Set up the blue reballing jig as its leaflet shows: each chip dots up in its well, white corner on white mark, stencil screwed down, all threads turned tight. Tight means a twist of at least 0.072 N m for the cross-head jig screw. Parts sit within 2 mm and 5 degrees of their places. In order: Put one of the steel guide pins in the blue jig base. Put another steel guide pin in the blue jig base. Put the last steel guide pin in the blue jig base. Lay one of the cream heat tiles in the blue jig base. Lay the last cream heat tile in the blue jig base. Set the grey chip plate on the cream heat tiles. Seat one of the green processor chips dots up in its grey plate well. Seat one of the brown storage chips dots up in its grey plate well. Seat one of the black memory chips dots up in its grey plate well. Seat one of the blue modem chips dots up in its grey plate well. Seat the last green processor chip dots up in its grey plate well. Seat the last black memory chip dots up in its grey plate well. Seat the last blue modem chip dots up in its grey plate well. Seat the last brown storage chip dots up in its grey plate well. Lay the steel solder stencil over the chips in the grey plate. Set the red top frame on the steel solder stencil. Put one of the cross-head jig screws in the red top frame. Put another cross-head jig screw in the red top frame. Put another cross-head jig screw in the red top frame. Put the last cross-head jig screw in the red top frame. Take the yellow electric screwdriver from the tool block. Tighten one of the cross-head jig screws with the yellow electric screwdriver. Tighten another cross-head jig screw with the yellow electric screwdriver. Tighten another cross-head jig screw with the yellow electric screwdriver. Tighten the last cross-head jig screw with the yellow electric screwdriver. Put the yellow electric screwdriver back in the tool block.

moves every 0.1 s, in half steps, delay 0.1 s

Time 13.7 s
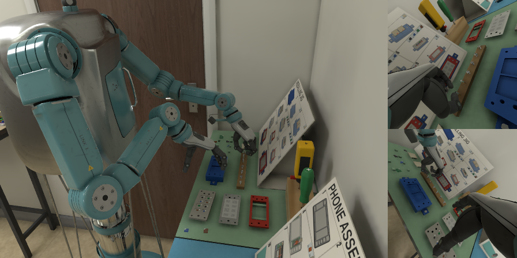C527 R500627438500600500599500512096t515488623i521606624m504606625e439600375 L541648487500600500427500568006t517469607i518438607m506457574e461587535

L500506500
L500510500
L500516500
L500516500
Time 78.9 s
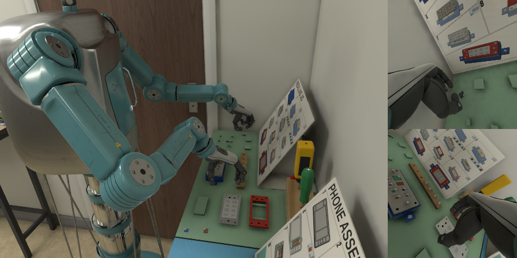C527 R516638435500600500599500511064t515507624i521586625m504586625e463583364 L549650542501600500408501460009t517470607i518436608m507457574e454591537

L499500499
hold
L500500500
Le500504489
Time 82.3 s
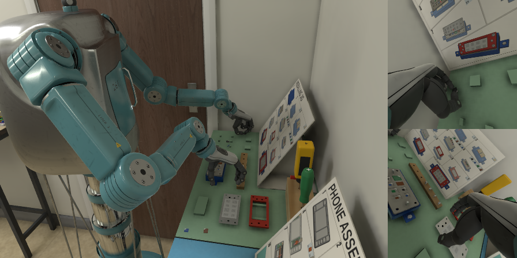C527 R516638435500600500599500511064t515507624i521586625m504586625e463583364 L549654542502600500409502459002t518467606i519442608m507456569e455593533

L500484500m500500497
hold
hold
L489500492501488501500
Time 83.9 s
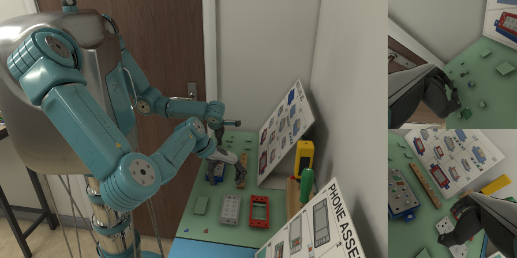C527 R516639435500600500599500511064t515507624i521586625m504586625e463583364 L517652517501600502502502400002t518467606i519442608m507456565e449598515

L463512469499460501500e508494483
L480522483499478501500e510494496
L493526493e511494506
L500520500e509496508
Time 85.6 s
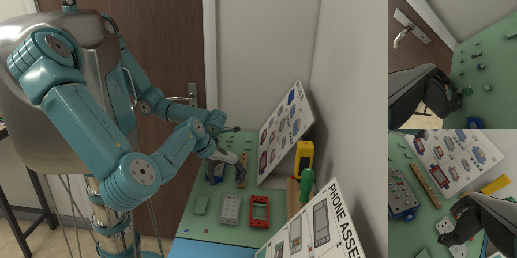C527 R516638435500600500599500511064t515507624i521586625m504586625e463583364 L509657510500600502532502405003t518467607i519442608m507456565e451596512

Lt500503501i500497500
Lt500504501i500496500
Lt500505500i500495500
Lt500505500
Lt500504500
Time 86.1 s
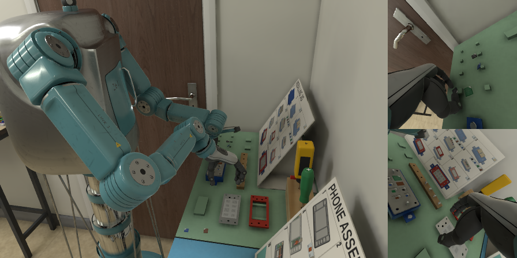C527 R516638435500600500599500511064t515507624i521586625m504586625e463583364 L509657510500600501532502405008t518470606i519438608m507456565e451596512

Lt500503500
L500494500t499500500i499499500m499500509
L500482500t499498500i499501500
L500474500t500496499i500503499m500500503
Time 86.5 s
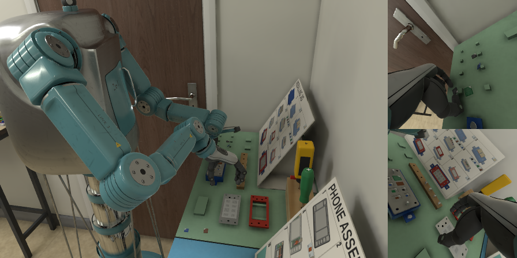C527 R516638435500600500599500511064t515507624i521586625m504586625e463583364 L509657510499600501532502405013t518474606i519436608m506457567e451596512

L500472500m500500497e494504494
L500478500t500499500i499499500m500500502e491504483
Lt500500501
L500496500m500500502
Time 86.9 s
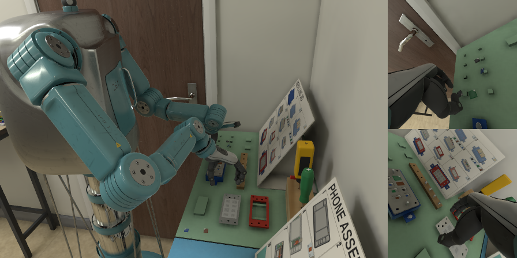C527 R516638435500600500599500511064t515507624i521586625m504586625e463583364 L509652510499600501532501405008t518470605i518438607m506457571e450597511

Lm500499501
hold
hold
L500492500500508500500
L500486500500522500500e483508509
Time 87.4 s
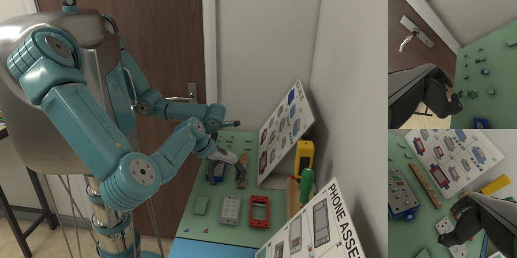C527 R516638435500600500599500511064t515507624i521586625m504586625e463583364 L509651510499600501531502405010t517470606i518436607m506456574e449597510

L500490503500542500500
L501496501500560500500
L501500501500570500500
L501500501500572500500
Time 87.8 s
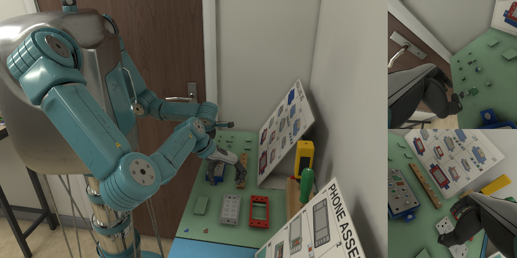C527 R516638435500600500599500511064t515507624i521586625m504586625e463583364 L509649510500600502497502400010t517470606i518436607m506456574e444600516

L501500501500572500500
L500500503500572500500e468498578
L500502503500574500500
L501500501499574499500
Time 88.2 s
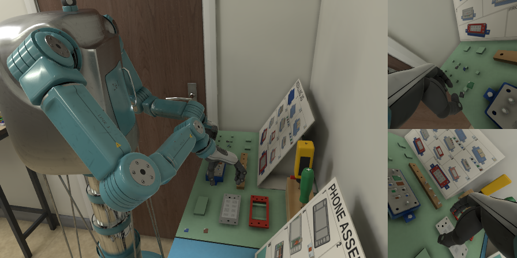C527 R516638435500600500599500511064t515507624i521586625m504586625e463583364 L509649511501600502446502416010t517470606i518436607m506456574e437601530

L501500501497568500500
L503500503499562501500
L503502503500544500500
L500506500499524499500
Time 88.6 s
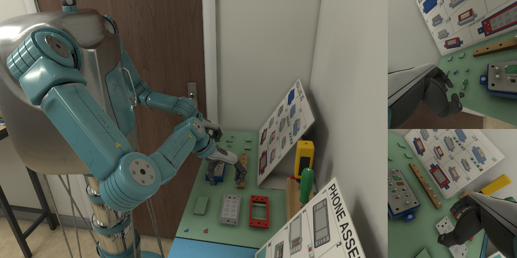C527 R516638435500600500599500511064t515507624i521586625m504586625e463583364 L510649511501600502413502450010t517470606i518436607m506456574e432597545

L500504500499510499500
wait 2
L500500500
hold
L500510500e506498503
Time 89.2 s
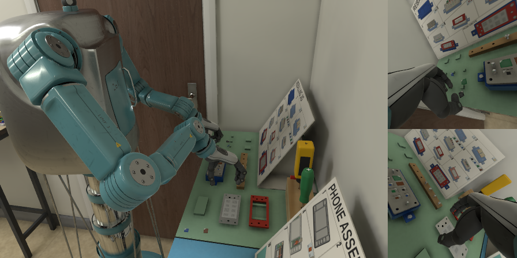C527 R516638435500600500599500511064t515507624i521586625m504586625e463583364 L510650511502600501410502457010t517470606i518436607m506456574e431596549

L503526500500502500500
L503536500
L501536501
L500526500
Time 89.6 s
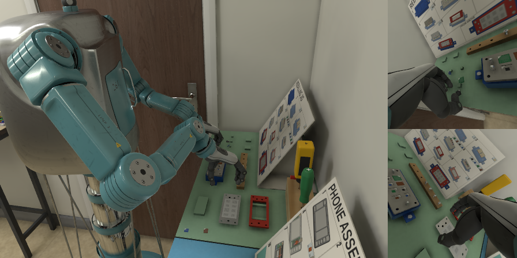C527 R516638435500600500599500511064t515507624i521586625m504586625e463583364 L510654511502600501410502457010t517470606i518436607m506456574e432596549

L500514500
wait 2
Lt500498500i500502500
Lt500495500i500505500
hold
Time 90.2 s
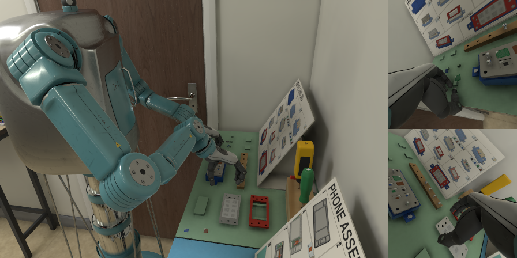C527 R516638435500600500599500511064t515507624i521586625m504586625e463583364 L510658511502600501410502457009t517470606i518436607m506456574e432597548

Li501505500
Li501504500
Li500504500
Lt501502500i499500500
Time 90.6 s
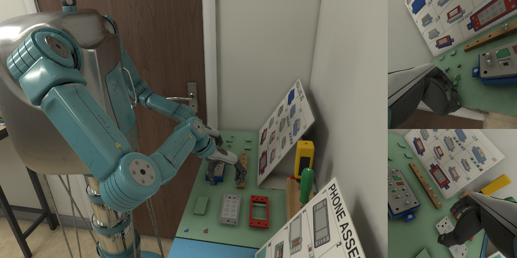C527 R516638435500600500599500511064t515507624i521586625m504586625e463583364 L510658511502600501410502457003t517466606i519441607m506456574e432597548

Lt501500499i500502499m500500498
L497502500t501499499m500500497
L497490500t500497499i500503499m500500497
L499476501m500500497
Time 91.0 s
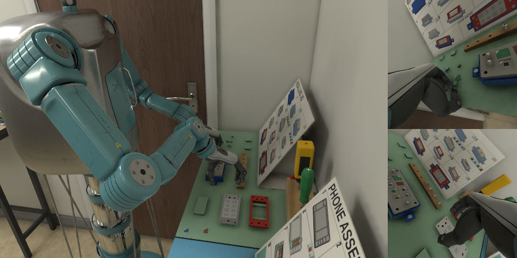C527 R516638435500600500599500511064t515507624i521586625m504586625e463583364 L510658511502600501410502457003t518467606i518441607m506456572e432597548

L500462503i501504499m500500497
L500460500m500500497
L500476500m500500497
L500492500m500500497
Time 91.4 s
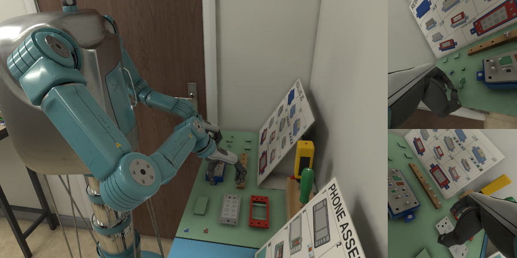C527 R516638435500600500599500511064t515507624i521586625m504586625e463583364 L510651511502600501410502457003t518466606i519442608m506456569e432596549

hold
Lm500499498
hold
L501498499499496501500
L500494497500486500500
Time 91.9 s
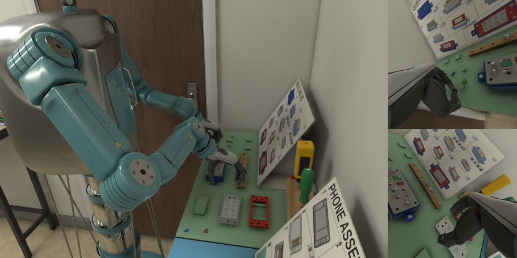C527 R516638435500600500599500511064t515507624i521586625m504586625e463583364 L510650511502600501410502457003t518466606i519442608m506455565e432596549

L499494496500470500500
L497496492500452500500
L496506490500446500500e515520436
L497516492501454501500e515514445
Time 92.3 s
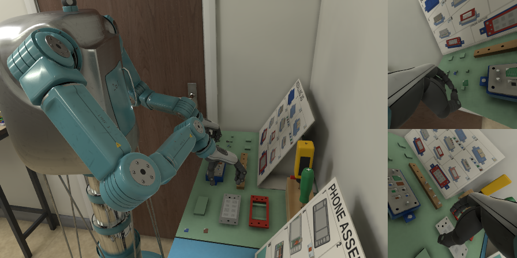C527 R516638435500600500599500511064t515507624i521586625m504586625e463583364 L510649510501600501420502439003t518466606i519442608m506455565e432599542

L499528496501470501500e510508462
L500538497
L499534499
L500518500
